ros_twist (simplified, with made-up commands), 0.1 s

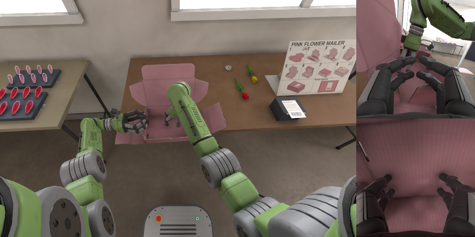R 563 -2 780, 14 1 -99, -2 100 1, 100, tips 19 -58 147, 18 58 147, -18 58 147, -18 -58 147. L 512 151 863, 12 -99 3, -98 -11 13, 6, tips 18 15 143, 18 -7 140, -18 -10 141, -18 9 141. Base. Head 0 55. Camera 102 1 1464, 57 0 -82, 0 -100 0

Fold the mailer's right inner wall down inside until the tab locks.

right_twist: {linear: {x: -0.004, y: 0.000, z: 0.003}, angular: {x: 0.00, y: 0.00, z: 0.00}}
right_gripper: {position: 0.102}
right_thumb: {thumb_x: 0.000, thumb_y: 0.000, thumb_z: 0.000}
right_index: {index_x: 0.000, index_y: 0.000, index_z: 0.000}
right_middle: {middle_x: 0.000, middle_y: 0.000, middle_z: 0.000}
right_ring: {ring_x: 0.000, ring_y: 0.000, ring_z: 0.000}
left_twist: {linear: {x: 0.004, y: 0.001, z: -0.001}, angular: {x: 0.00, y: -0.04, z: 0.00}}
left_gripper: {position: 0.032}
left_thumb: {thumb_x: 0.000, thumb_y: -0.012, thumb_z: -0.001}
left_index: {index_x: 0.000, index_y: 0.013, index_z: -0.003}
left_middle: {middle_x: 0.000, middle_y: 0.000, middle_z: 0.000}
left_ring: {ring_x: 0.000, ring_y: -0.012, ring_z: 0.000}
cmd_vel: {linear: {x: 0.000, y: 0.000}, angular: {z: 0.00}}
head: {pan: 0.00, tilt: 0.00}
